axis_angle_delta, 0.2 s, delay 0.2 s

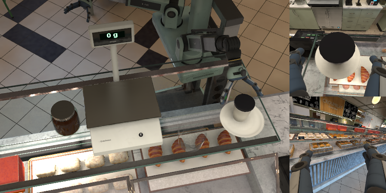R 657 -201 1251, 62 78 -7, 78 -59 21, 126, tips 0 -75 146, 12 74 147, -12 74 147. L 81 771 1426, 3 76 -65, 100 -8 -5, 126, tips 0 88 137, 12 -87 138, -12 -88 138. Camera 765 1555 2711, -17 -57 -80, -96 29 0

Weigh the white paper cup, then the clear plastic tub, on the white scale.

right position: 0.0 0.0 0.0
left position: 2.7 -2.5 3.8; rotation: -0.13 0.78 -0.61 18.9; gripper: 12.3; thumb: 0.0 -1.6 0.8; index: 0.0 2.0 0.8; middle: 0.0 2.1 0.9
